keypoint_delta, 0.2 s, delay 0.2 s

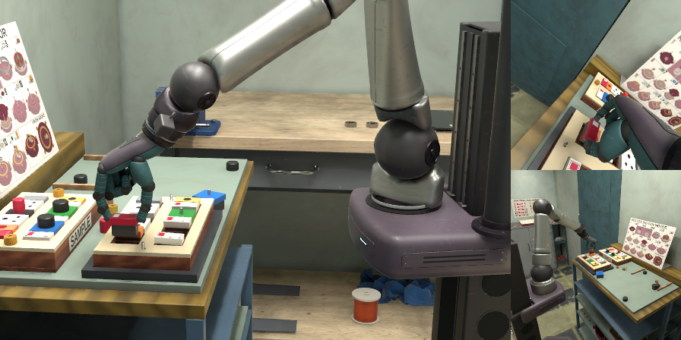R -208 444 1223, -1 100 0, -100 -1 9, 24, tips 15 20 124, 15 73 125, 7 45 63, -10 42 56, -22 42 51. Base. Camera 547, 0 29 96, 100 0 0

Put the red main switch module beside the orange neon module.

R501517500484499501514499499t501518496i502482496m500500500r500500500l501499501 B500500500
